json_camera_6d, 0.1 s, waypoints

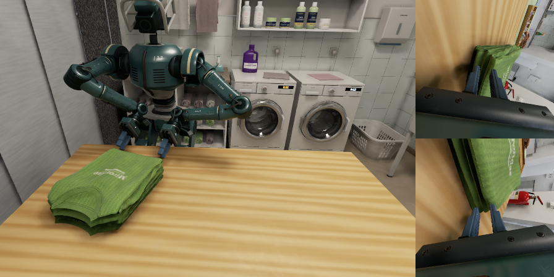R -395 32 1087, -28 84 -47, -15 -52 -84, 22. L -197 66 1033, -28 84 -46, -15 -51 -85, 22. Base. Camera 621, 2 -89 -46
{"right": {"position": [-0.395, 0.032, 1.087], "rotation": [0.948, 0.166, -0.272, -0.151, -0.518, -0.842], "gripper": 0.022}, "left": {"position": [-0.197, 0.066, 1.033], "rotation": [0.947, 0.170, -0.272, -0.151, -0.513, -0.845], "gripper": 0.022}, "base": [0.000, 0.000, 0.000]}

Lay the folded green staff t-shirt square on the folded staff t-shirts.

{"right": {"position": [-0.395, 0.032, 1.087], "rotation": [0.948, 0.166, -0.272, -0.151, -0.518, -0.842], "gripper": 0.022}, "left": {"position": [-0.197, 0.065, 1.034], "rotation": [0.947, 0.170, -0.272, -0.152, -0.510, -0.847], "gripper": 0.022}, "base": [0.000, 0.001, 0.000]}
